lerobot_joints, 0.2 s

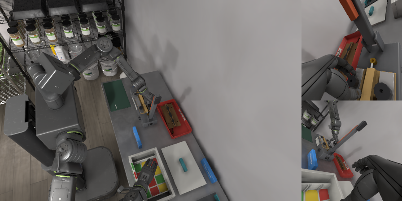R joints 119 119 -120 126 124 -47 -55, 365 -341 1041, 31 33 -89, 61 65 45, 81, tips 13 -11 103, 18 89 104, 3 89 105, -11 90 102, -24 88 86. L joints 105 34 -130 100 74 -25 37, 546 89 933, -1 1 -100, -74 67 2, 29, tips 11 -19 104, 20 -61 105, 5 -61 105, -8 -34 53, -18 -33 49. Torso joints 753. Base. Camera 232 -575 1978, 26 54 -80, 93 -35 7
{"right_j1.pos": 118.9, "right_j2.pos": 118.5, "right_j3.pos": -119.9, "right_j4.pos": 125.6, "right_j5.pos": 124.2, "right_j6.pos": -47.3, "right_j7.pos": -54.9, "right_grip.pos": 100, "right_thumb_x.pos": 13.0, "right_thumb_y.pos": -10.7, "right_thumb_z.pos": 103.2, "right_index_x.pos": 18.2, "right_index_y.pos": 89.4, "right_index_z.pos": 104.1, "right_middle_x.pos": 3.1, "right_middle_y.pos": 89.2, "right_middle_z.pos": 105.4, "right_ring_x.pos": -10.8, "right_ring_y.pos": 90.3, "right_ring_z.pos": 102.1, "right_little_x.pos": -23.6, "right_little_y.pos": 87.6, "right_little_z.pos": 85.9, "left_j1.pos": 105.0, "left_j2.pos": 34.0, "left_j3.pos": -129.5, "left_j4.pos": 100.4, "left_j5.pos": 73.6, "left_j6.pos": -25.0, "left_j7.pos": 36.7, "left_grip.pos": 36, "left_thumb_x.pos": 10.5, "left_thumb_y.pos": -19.0, "left_thumb_z.pos": 104.5, "left_index_x.pos": 19.8, "left_index_y.pos": -60.8, "left_index_z.pos": 105.5, "left_middle_x.pos": 5.5, "left_middle_y.pos": -60.7, "left_middle_z.pos": 105.4, "left_ring_x.pos": -8.4, "left_ring_y.pos": -33.6, "left_ring_z.pos": 53.0, "left_little_x.pos": -17.8, "left_little_y.pos": -32.7, "left_little_z.pos": 48.7, "t1.pos": 752.8, "forward.pos": 0.0, "left.pos": 0.0, "turn_left.pos": 0.0}

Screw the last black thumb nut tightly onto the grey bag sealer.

{"right_j1.pos": 118.9, "right_j2.pos": 118.6, "right_j3.pos": -119.8, "right_j4.pos": 125.5, "right_j5.pos": 124.3, "right_j6.pos": -47.4, "right_j7.pos": -55.0, "right_grip.pos": 100, "right_thumb_x.pos": 13.1, "right_thumb_y.pos": -10.3, "right_thumb_z.pos": 103.6, "right_index_x.pos": 18.1, "right_index_y.pos": 89.4, "right_index_z.pos": 104.1, "right_middle_x.pos": 3.2, "right_middle_y.pos": 89.4, "right_middle_z.pos": 105.4, "right_ring_x.pos": -10.8, "right_ring_y.pos": 90.4, "right_ring_z.pos": 102.1, "right_little_x.pos": -23.5, "right_little_y.pos": 87.8, "right_little_z.pos": 86.0, "left_j1.pos": 98.5, "left_j2.pos": 34.3, "left_j3.pos": -119.4, "left_j4.pos": 105.8, "left_j5.pos": 50.0, "left_j6.pos": -48.9, "left_j7.pos": 77.6, "left_grip.pos": 38, "left_thumb_x.pos": 12.9, "left_thumb_y.pos": -17.3, "left_thumb_z.pos": 104.9, "left_index_x.pos": 19.8, "left_index_y.pos": -61.4, "left_index_z.pos": 105.4, "left_middle_x.pos": 5.5, "left_middle_y.pos": -60.6, "left_middle_z.pos": 105.4, "left_ring_x.pos": -8.4, "left_ring_y.pos": -33.9, "left_ring_z.pos": 54.9, "left_little_x.pos": -17.4, "left_little_y.pos": -32.6, "left_little_z.pos": 49.3, "t1.pos": 752.6, "forward.pos": 0.0, "left.pos": 0.1, "turn_left.pos": 0.0}
